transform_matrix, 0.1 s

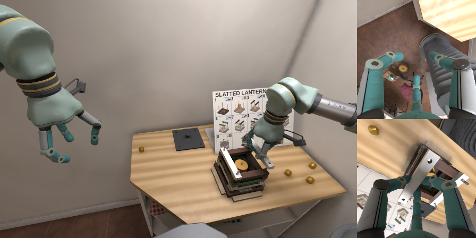R 358 -448 156, 0 0 -100, 17 99 0, 26, tips 0 -23 146, 16 11 145, -16 11 145. L 451 108 316, 0 0 -100, 0 -100 0, 63, tips 0 40 147, 35 -20 147, -35 -20 147. Base. Camera 106 -33 606, 74 -29 -61, -36 -93 0
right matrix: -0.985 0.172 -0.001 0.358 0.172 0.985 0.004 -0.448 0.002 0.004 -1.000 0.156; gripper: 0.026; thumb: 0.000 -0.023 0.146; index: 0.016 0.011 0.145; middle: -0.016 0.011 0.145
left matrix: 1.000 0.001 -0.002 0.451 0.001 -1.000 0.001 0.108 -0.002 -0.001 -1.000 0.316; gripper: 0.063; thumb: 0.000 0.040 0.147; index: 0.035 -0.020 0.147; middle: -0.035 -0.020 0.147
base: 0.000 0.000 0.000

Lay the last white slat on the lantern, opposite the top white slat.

right matrix: -0.985 0.171 -0.001 0.358 0.171 0.985 0.004 -0.448 0.001 0.003 -1.000 0.150; gripper: 0.011; thumb: 0.000 -0.018 0.144; index: 0.015 0.008 0.144; middle: -0.014 0.007 0.144
left gripper: 0.064; thumb: 0.000 0.041 0.147
